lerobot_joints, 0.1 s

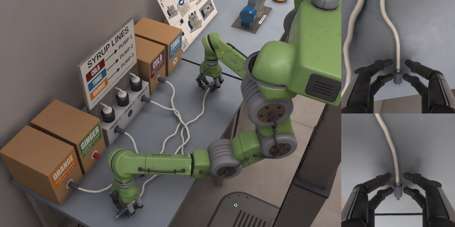R joints 11 -19 39 86 127 134 119, 417 -275 21, 0 -5 -100, 100 0 0, 24, tips 19 -20 145, 18 19 144, -18 19 144, -18 -19 144. L joints 32 -20 61 58 138 119 93, 414 415 21, 1 5 -100, -97 25 0, 24, tips 18 21 145, 18 -19 144, -18 -19 144, -18 19 144. Torso joints 790. Base. Camera -29 907 1198, 33 -59 -74, -88 -48 0
{"right_j1.pos": 10.9, "right_j2.pos": -18.9, "right_j3.pos": 39.4, "right_j4.pos": 85.9, "right_j5.pos": 127.1, "right_j6.pos": 134.1, "right_j7.pos": 118.7, "right_grip.pos": 19, "right_thumb_x.pos": 18.6, "right_thumb_y.pos": -20.5, "right_thumb_z.pos": 144.7, "right_index_x.pos": 18.4, "right_index_y.pos": 19.0, "right_index_z.pos": 144.2, "right_middle_x.pos": -18.4, "right_middle_y.pos": 19.1, "right_middle_z.pos": 144.3, "right_ring_x.pos": -18.4, "right_ring_y.pos": -19.0, "right_ring_z.pos": 144.1, "left_j1.pos": 32.0, "left_j2.pos": -19.8, "left_j3.pos": 60.6, "left_j4.pos": 57.6, "left_j5.pos": 138.1, "left_j6.pos": 118.6, "left_j7.pos": 92.9, "left_grip.pos": 19, "left_thumb_x.pos": 18.2, "left_thumb_y.pos": 21.0, "left_thumb_z.pos": 144.5, "left_index_x.pos": 18.4, "left_index_y.pos": -19.1, "left_index_z.pos": 144.1, "left_middle_x.pos": -18.4, "left_middle_y.pos": -18.7, "left_middle_z.pos": 143.9, "left_ring_x.pos": -18.4, "left_ring_y.pos": 19.2, "left_ring_z.pos": 144.3, "t1.pos": 789.7, "forward.pos": 0.0, "left.pos": 0.0, "turn_left.pos": 0.0}

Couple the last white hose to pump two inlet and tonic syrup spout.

{"right_j1.pos": 11.0, "right_j2.pos": -18.3, "right_j3.pos": 37.9, "right_j4.pos": 85.9, "right_j5.pos": 128.5, "right_j6.pos": 132.0, "right_j7.pos": 120.1, "right_grip.pos": 20, "right_thumb_x.pos": 18.6, "right_thumb_y.pos": -20.0, "right_thumb_z.pos": 146.5, "right_index_x.pos": 18.4, "right_index_y.pos": 19.2, "right_index_z.pos": 146.6, "right_middle_x.pos": -18.4, "right_middle_y.pos": 22.3, "right_middle_z.pos": 146.5, "right_ring_x.pos": -18.4, "right_ring_y.pos": -22.7, "right_ring_z.pos": 146.3, "left_j1.pos": 32.0, "left_j2.pos": -19.2, "left_j3.pos": 59.3, "left_j4.pos": 57.5, "left_j5.pos": 138.9, "left_j6.pos": 117.1, "left_j7.pos": 93.9, "left_grip.pos": 22, "left_thumb_x.pos": 18.2, "left_thumb_y.pos": 21.0, "left_thumb_z.pos": 146.3, "left_index_x.pos": 18.4, "left_index_y.pos": -19.8, "left_index_z.pos": 146.5, "left_middle_x.pos": -18.4, "left_middle_y.pos": -22.2, "left_middle_z.pos": 146.2, "left_ring_x.pos": -18.4, "left_ring_y.pos": 22.4, "left_ring_z.pos": 146.6, "t1.pos": 789.8, "forward.pos": 0.1, "left.pos": 0.0, "turn_left.pos": 0.0}
